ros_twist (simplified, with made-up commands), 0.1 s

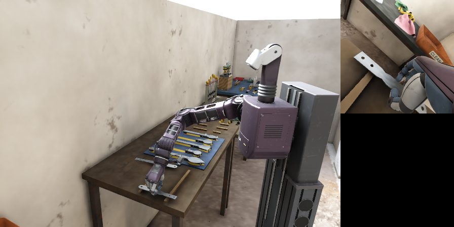R 479 48 838, 2 5 -100, 48 87 5, 9, tips 14 24 90, 15 53 92, 6 36 57, -8 34 51, -18 33 46. Base. Camera 452 850 1462, -3 -95 -32, -100 3 1

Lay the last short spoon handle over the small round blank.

twist: {linear: {x: -0.001, y: 0.002, z: 0.027}, angular: {x: 0.00, y: 0.00, z: 0.00}}
gripper: {position: 0.000}
thumb: {thumb_x: 0.000, thumb_y: 0.000, thumb_z: 0.000}
index: {index_x: 0.000, index_y: 0.000, index_z: 0.000}
middle: {middle_x: 0.000, middle_y: 0.000, middle_z: 0.000}
ring: {ring_x: 0.000, ring_y: 0.000, ring_z: 0.000}
little: {little_x: 0.000, little_y: 0.000, little_z: 0.000}
cmd_vel: {linear: {x: 0.000, y: 0.000}, angular: {z: 0.00}}
